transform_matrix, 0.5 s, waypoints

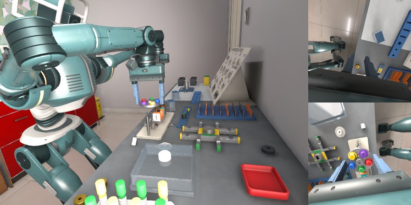R 440 -70 123, 0 0 -100, -100 -6 0, 77. L 372 303 147, -1 1 -100, 100 0 -1, 30. Base. Camera 643 -619 290, -31 91 -29, 95 30 -8
right matrix: 0.056 -0.998 0.000 0.440 -0.998 -0.056 0.000 -0.070 0.000 0.000 -1.000 0.123; gripper: 0.077
left matrix: 0.002 1.000 -0.008 0.372 1.000 -0.002 0.005 0.303 0.005 -0.008 -1.000 0.147; gripper: 0.030
base: 0.000 0.000 0.000

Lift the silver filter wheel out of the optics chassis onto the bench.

right matrix: 0.743 -0.669 0.000 0.427 -0.669 -0.743 0.002 -0.171 -0.002 -0.002 -1.000 0.120; gripper: 0.072
left matrix: 0.002 1.000 -0.008 0.372 1.000 -0.001 0.006 0.303 0.005 -0.008 -1.000 0.147
